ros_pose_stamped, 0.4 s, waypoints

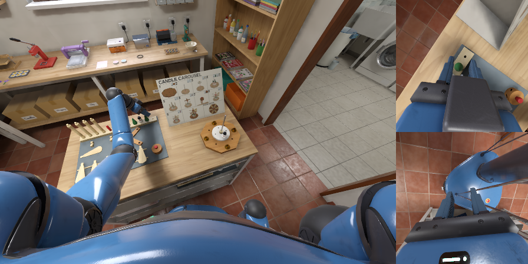R 83 -216 697, -34 1 -94, -58 79 22, 40. L 691 356 873, 33 -32 -89, -68 -73 1, 38. Base. Camera 103 3 1498, 58 2 -82, 3 -100 0
right_pose: {position: {x: 0.0834, y: -0.2156, z: 0.6967}, orientation: {x: 0.322, y: -0.931, z: -0.060, w: 0.162}}
right_gripper: {position: 0.0399}
left_pose: {position: {x: 0.6911, y: 0.3555, z: 0.8728}, orientation: {x: 0.904, y: -0.355, z: 0.220, w: 0.091}}
left_gripper: {position: 0.0383}
base: {forward: 0.0000, left: 0.0000, turn_left: 0.000}

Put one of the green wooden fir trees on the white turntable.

right_pose: {position: {x: 0.0833, y: -0.2160, z: 0.6967}, orientation: {x: 0.322, y: -0.931, z: -0.060, w: 0.162}}
left_pose: {position: {x: 0.6856, y: 0.3636, z: 0.8599}, orientation: {x: 0.904, y: -0.356, z: 0.219, w: 0.087}}
base: {forward: -0.0001, left: 0.0001, turn_left: 0.000}
